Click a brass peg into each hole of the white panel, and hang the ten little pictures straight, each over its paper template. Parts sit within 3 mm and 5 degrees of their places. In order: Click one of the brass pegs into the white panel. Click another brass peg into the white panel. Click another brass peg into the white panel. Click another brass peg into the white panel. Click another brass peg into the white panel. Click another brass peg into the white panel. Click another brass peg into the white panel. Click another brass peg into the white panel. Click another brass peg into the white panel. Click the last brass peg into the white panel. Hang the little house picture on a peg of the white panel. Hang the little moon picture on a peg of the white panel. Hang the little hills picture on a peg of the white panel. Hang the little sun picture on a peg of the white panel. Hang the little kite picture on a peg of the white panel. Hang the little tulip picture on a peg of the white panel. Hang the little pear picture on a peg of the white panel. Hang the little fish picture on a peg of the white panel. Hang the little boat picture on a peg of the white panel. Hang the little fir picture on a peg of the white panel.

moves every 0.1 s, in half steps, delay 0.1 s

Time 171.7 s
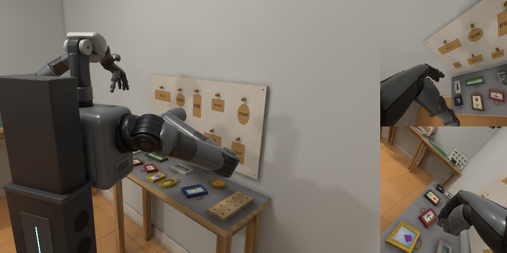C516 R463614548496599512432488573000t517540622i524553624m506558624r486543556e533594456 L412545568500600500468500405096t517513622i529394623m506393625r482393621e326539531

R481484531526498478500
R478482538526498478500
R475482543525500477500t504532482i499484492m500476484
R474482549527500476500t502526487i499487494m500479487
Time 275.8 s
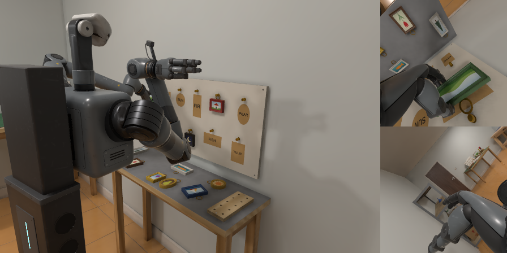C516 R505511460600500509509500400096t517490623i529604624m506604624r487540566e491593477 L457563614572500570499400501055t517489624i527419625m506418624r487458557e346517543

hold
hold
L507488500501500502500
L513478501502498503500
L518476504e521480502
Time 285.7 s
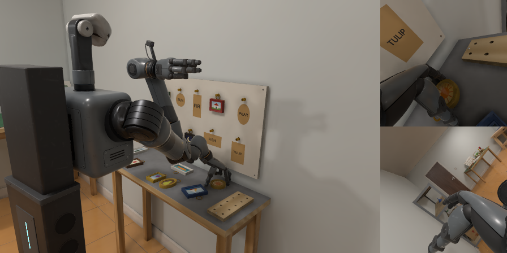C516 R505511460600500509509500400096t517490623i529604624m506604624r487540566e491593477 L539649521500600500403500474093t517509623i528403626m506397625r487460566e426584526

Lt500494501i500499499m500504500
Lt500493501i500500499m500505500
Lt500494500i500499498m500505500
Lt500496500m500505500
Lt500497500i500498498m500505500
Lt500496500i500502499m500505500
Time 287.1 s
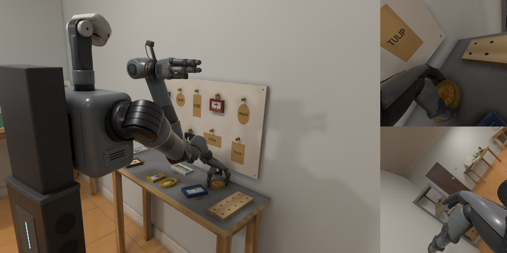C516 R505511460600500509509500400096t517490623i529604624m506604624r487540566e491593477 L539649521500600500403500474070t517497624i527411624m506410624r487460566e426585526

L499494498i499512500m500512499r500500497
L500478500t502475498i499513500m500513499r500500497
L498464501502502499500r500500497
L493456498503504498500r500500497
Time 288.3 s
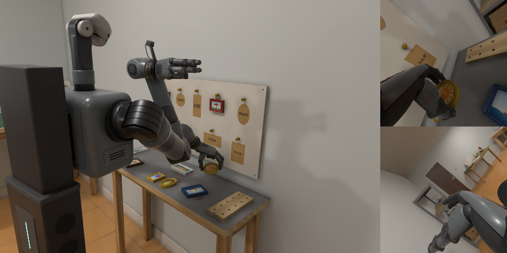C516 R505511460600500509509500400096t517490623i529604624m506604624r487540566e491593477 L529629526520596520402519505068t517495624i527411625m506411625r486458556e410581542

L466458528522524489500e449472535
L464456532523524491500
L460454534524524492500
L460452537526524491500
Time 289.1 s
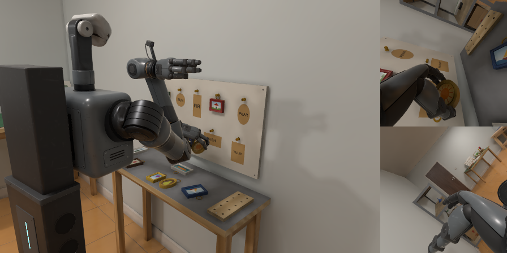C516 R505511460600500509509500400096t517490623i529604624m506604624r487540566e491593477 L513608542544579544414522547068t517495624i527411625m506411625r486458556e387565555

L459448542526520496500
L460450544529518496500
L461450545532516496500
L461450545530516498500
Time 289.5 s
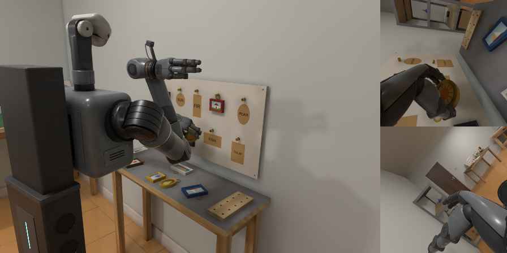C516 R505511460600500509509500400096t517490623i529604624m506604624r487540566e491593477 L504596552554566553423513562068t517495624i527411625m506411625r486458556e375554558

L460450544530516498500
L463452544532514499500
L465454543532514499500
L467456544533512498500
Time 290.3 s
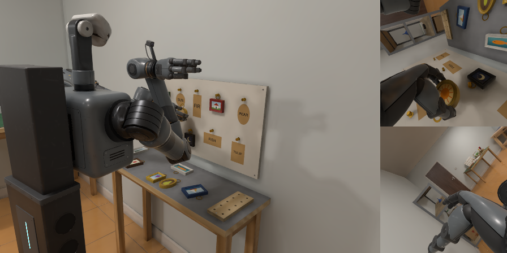C516 R505511460600500508508500400096t517490623i529604624m506604624r487540566e491593477 L490576571567533566437479575068t517495624i527411625m506411625r486458556e357534553

L479468535534506502500
L482472533536506501500
L485476531536504501500
L488478528534502500500
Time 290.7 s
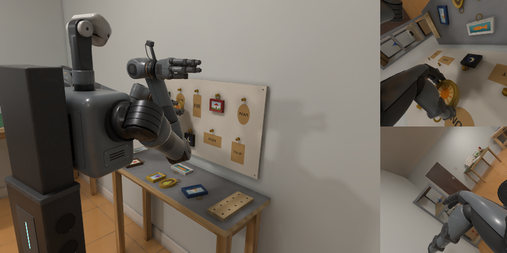C516 R505511460600500509509500400096t517490623i529604624m506604624r487540566e491593477 L485568579571516569441459570068t517495624i527411625m506411625r486458556e352530551

L490482527532502499500
L498486524523502501500
L503490518516500501500
hold
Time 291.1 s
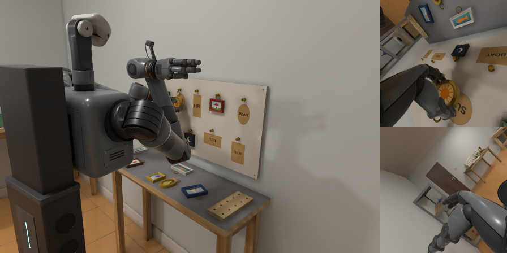C516 R505511460600500509509500400096t517490623i529604624m506604624r487540566e491593477 L484564585572501570442446561068t517495624i527411625m506411625r486458556e350532550

L501498502
hold
hold
L493490510
L488480521t501475498r500499500
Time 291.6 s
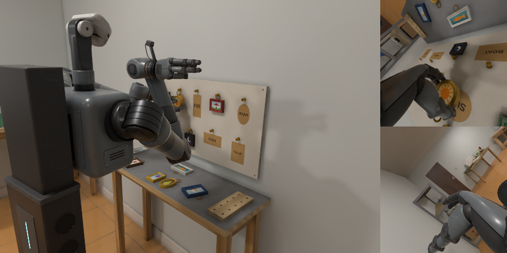C516 R505511460600500509509500400096t517490623i529604624m506604624r487540566e491593477 L484564586571500570442445559068t517495624i527411625m506411625r486458556e351532551

L492478526498500501500
L500486527
L509492523
L514500519
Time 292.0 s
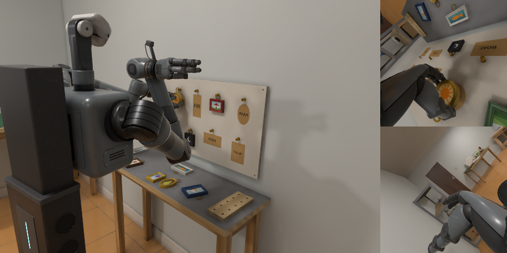C516 R505511460600500509509500400096t517490623i529604624m506604624r487540566e491593477 L483560591572501570442445560068t517495624i527411625m506411625r486457556e351528550

L513506511
L508508507
L508508507
L510508510t501481499i499510500m500510499
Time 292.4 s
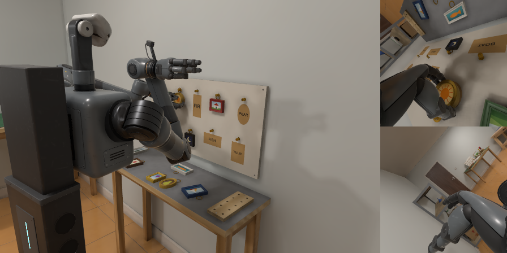C516 R505511460600500509509500400096t517490623i529604624m506604624r487540566e491593477 L485561594571501570442445560068t517495624i527411625m506411625r486457556e354529551

Lt500494500i500503500m500503500
Lt500501500i500499500m500499500
L502500503i500498500m500498500
Lt500501500i500498500m500498500
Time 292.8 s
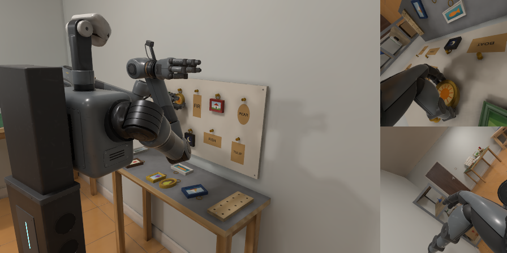C516 R505511460600500509509500400096t517490623i529604624m506604624r487540566e491593477 L487562595571501570442445560070t517497624i527410625m506410625r486457556e355530552

Lt500501500i500498500m500498500
Lt500505500i500495500m500494500r500501502
Lt500510500i501492501m500487500r500501505
Li501493500m500486500r500501505
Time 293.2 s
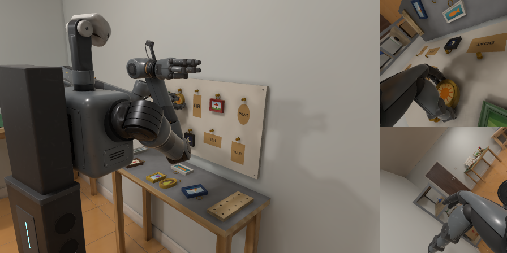C516 R505511460600500509509500400096t517490623i529604624m506604624r487540566e491593477 L487562595572501570442445560074t517498624i528408625m506409624r486457556e355530552

Li500496500m500489500r500501505
Lr500501505
Lr500501504
L502500499m500499500r500501503
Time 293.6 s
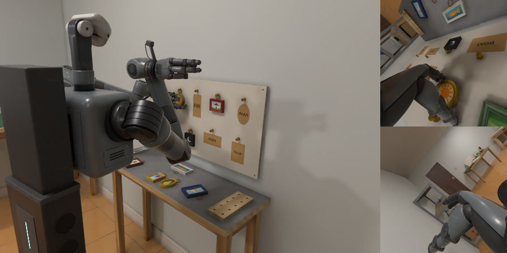C516 R505511460600500509509500400096t517490623i529604624m506604624r487540566e491593477 L487562595572501570442445560095t516508623i528400625m506394624r487459563e355530552

Lm500501500
Lm500502500
L499500498m500503500
L486500488m500504500
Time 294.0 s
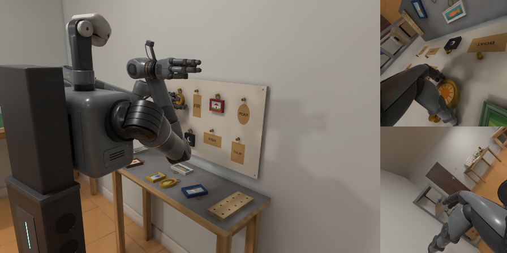C516 R505511460600500509508500400096t517490623i529604624m506604624r487540566e491593477 L487562595572501570442445560095t516508623i529399625m506394624r487460566e355530552

L473500473497500500500t500497500i500501499
L467504465492498499500t500491500i499507499m500507500
L469512461484496499500t500489500i499510499m500512500
R500500500 L476526460474492499500t500498500i500499500m500502500
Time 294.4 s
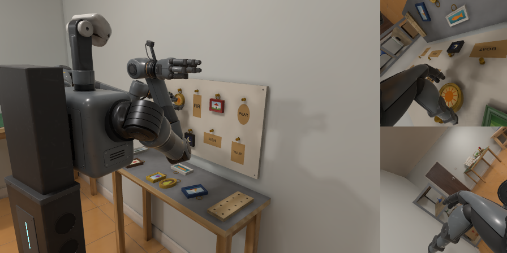C516 R505511460600500508508500400096t517490623i529604624m506604624r487540566e491593477 L482562590571503570442447561087t517504624i528403625m506399624r487460566e350530550

L483538460468490501500t500490501i500504501m500506501r500500499
L487548458465490503500t500498500i500504500m500504500r500500501
L486552453465490506500t500494500i500503500m500504500r500500499
L483560450465490510500t501487499i500506500m500507499r500500498
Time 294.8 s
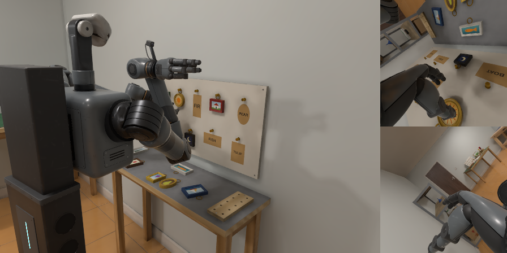C516 R505511460600500508508500400096t517490623i529604624m506604624r487540566e491593477 L477571581566519572438461568070t517494624i528409625m506408625r487460566e346530548

L484564447467490512500t500501500i500500499m500501500r500500501
L484570445466492515500i500501499
L484572445467492516500t500508500i500498500
L486574446469494518500
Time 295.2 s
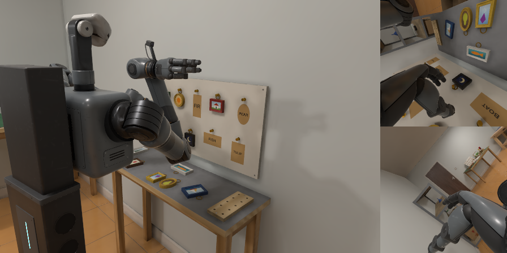C516 R505511460600500508508500400096t517490623i529604624m506604624r487540566e491593477 L473586570558543569436473571065t517492624i527411624m506411624r487460567e347528548

L486574446469494518500e529486509
L487572448470494520500e537482510
L488572449468496521500e543482511
L489572454468498521500
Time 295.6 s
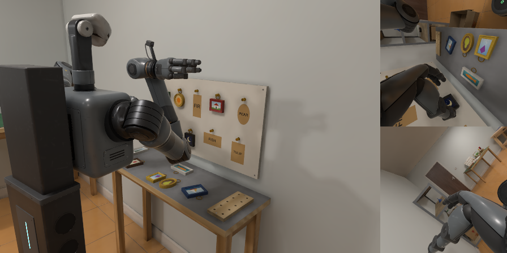C516 R505511460600500509509500400096t517490623i529604624m506604624r487540566e491593477 L469603558547566559435481574069t517495624i527410625m506410625r487460567e353526550

L490570455469498522500
L491568457469496522500
L492564459469494522500
L493562463469494522500
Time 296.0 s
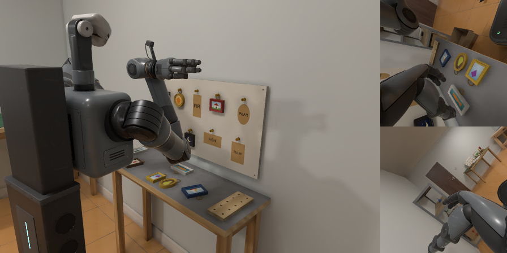C516 R505511460600500509509500400096t517490623i529604624m506604624r487540566e491593477 L466619548533585542436488576069t517496624i527410625m506410625r487460567e365521552

L494558468471494521500
L496552471470492520500
L499546478471492518500e591490486
L498542484471490518500e548528505
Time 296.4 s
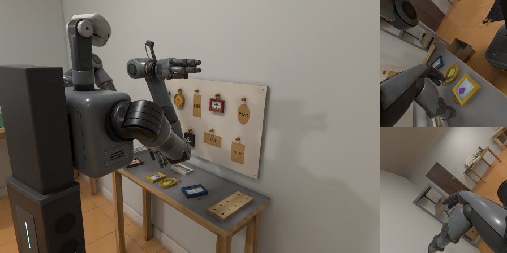C516 R505511460600500509508500400096t517490623i529604624m506604624r487540566e491593477 L464632540517596522434495575069t517496624i527410625m506410625r487460567e387514550

L494540485471490518500e527542513
L495534489478492514500e521536509
L498526494485494511500e515528507
L499514496492496506500e510516503
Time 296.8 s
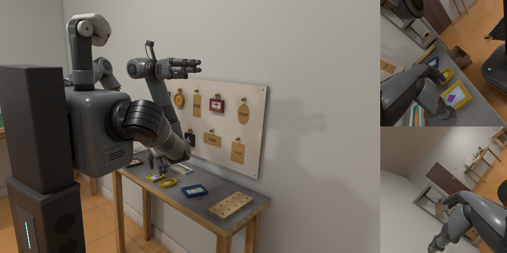C516 R504511460600500509509500400096t517490623i529604624m506604624r487540566e491593477 L463641536503600503429500571069t517496624i527410625m506410625r487460567e396521551

hold
hold
hold
hold
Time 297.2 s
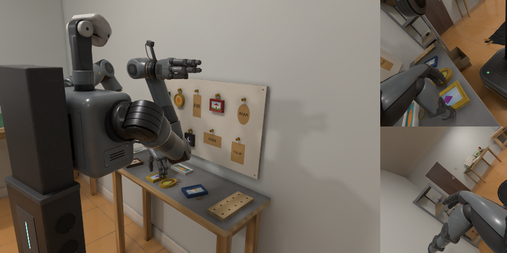C516 R505511460600500509509500400096t517490623i529604624m506604624r487540566e491593477 L463643535500600500428500570069t517496624i527410625m506410625r487460567e397523551

L502500499
L501504502
L498508504500502500500
L498510504
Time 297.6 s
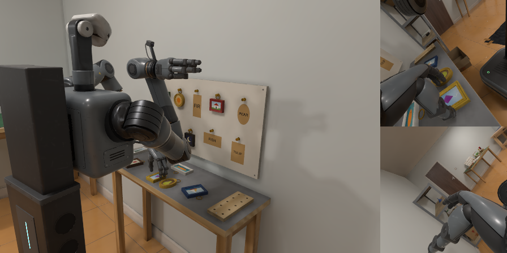C516 R505511460600500509509500400096t517490623i529604624m506604624r487540566e491593477 L463643535500600500428500570069t517496624i527410625m506410625r487460567e397523552

L498510504500502500500
L498510504500502500500
L498512501
L500512500
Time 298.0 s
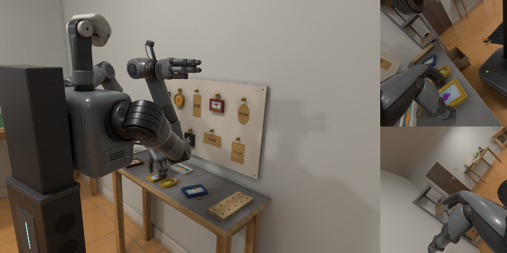C516 R505511460600500509509500400096t517490623i529604624m506604624r487540566e491593477 L463646536500600500429500571069t517496624i527410625m506410625r487460567e398525552

L500510500
L500510500
L500512500
L500512500
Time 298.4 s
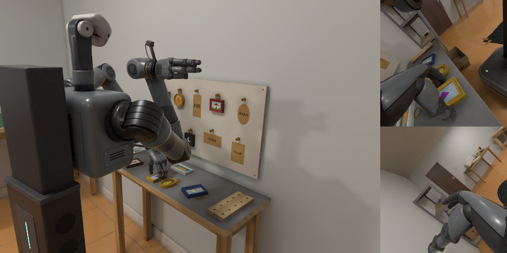C516 R505511460600500509509500400096t517490623i529604624m506604624r487540566e491593477 L463648536500600500429500571069t517496624i527410625m506410625r487460567e398527552

Lm500501500
L498500501
hold
L500500500
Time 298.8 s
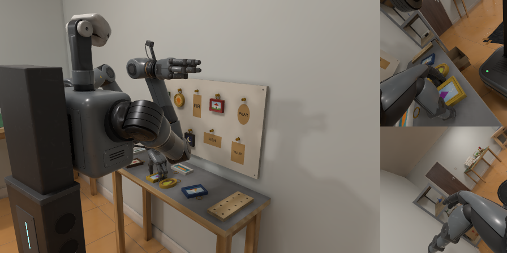C516 R505511460600500509509500400096t517490623i529604624m506604624r487540566e491593477 L463649536501600500429501571069t517496624i527410625m506411624r487460567e398528553

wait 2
Lm500499500
Lt500497500i500504500m500505500
hold
Li500504500m500505500
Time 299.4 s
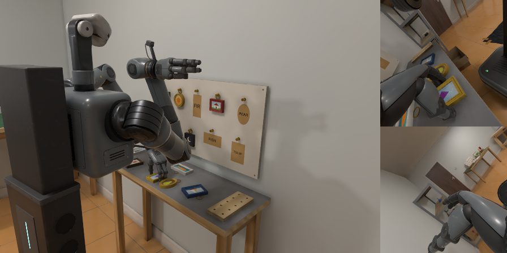C516 R505511460600500509509500400096t517490623i529604624m506604624r487540566e491593477 L463649536500600500429500571069t517496624i527410625m506411624r487460567e398528553

Lt500497500i500504500m500505500
Li500504500m500505500
Lt500497500i500504500m500505500
Lt500502500i500505500m500499500
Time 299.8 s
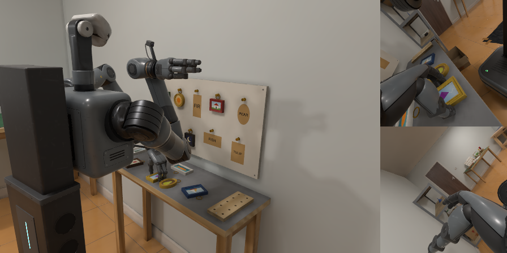C516 R505511460600500509509500400096t517490623i529604624m506604624r487540566e491593477 L463649536500600500429500571059t517492624i527417625m506418625r487460567e398528553

Li500505500m500499500
Lt500496500i500501500m500503500r500500499
Lt501485499i500504499m500508498r500500497
Lt501475498i499508499m500511498
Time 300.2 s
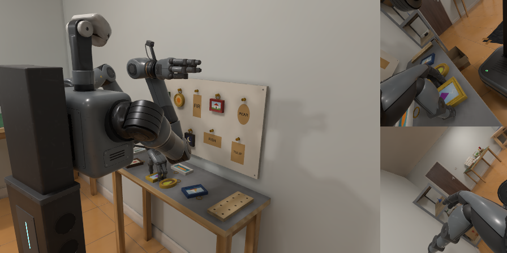C516 R505511460600500509509500400096t517490623i529604624m506604624r487540566e491593477 L463649536500600500429500571058t517493624i527419625m506419625r487460567e398528553

Lt501475497i499511499m500511497r500500497
L500490500t501475496i499513498m500513497r500500497
L500472500m500514497r500500497
L500462500502500499500r500500497
